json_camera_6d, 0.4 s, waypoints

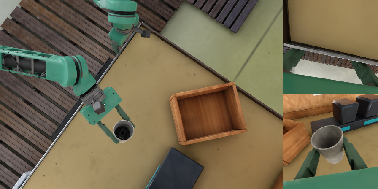R -51 119 903, 60 76 25, -71 65 -28, 54. L -61 -210 1134, -1 15 99, -57 81 -13, 104. Camera 2065, 1 -15 -99
{"right": {"position": [-0.051, 0.119, 0.903], "rotation": [0.371, 0.009, -0.929, -0.711, 0.646, -0.278], "gripper": 0.054}, "left": {"position": [-0.061, -0.210, 1.134], "rotation": [0.821, 0.566, -0.073, -0.571, 0.811, -0.128], "gripper": 0.104}}

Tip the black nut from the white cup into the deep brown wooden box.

{"right": {"position": [0.041, 0.107, 0.862], "rotation": [0.537, -0.207, -0.818, -0.555, 0.643, -0.528], "gripper": 0.046}, "left": {"position": [-0.061, -0.210, 1.134], "rotation": [0.821, 0.566, -0.073, -0.571, 0.811, -0.128], "gripper": 0.104}}
